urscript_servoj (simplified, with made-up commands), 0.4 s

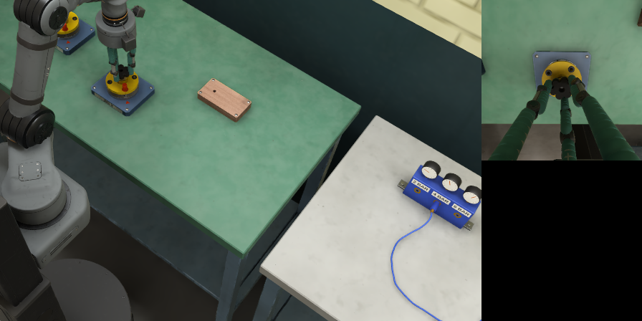R joints -49 46 18 104 -19 69 121, 499 142 94, 0 0 -100, 69 -72 0, 37. Torso joints 691. Base. Camera -292 -707 1401, 49 26 -83, 59 -80 9
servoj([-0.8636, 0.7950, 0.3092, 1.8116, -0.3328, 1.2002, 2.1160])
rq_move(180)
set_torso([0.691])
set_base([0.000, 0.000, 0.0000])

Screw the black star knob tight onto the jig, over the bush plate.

servoj([-0.8963, 0.8452, 0.3258, 1.7855, -0.3295, 1.2183, 2.4681])
rq_move(148)
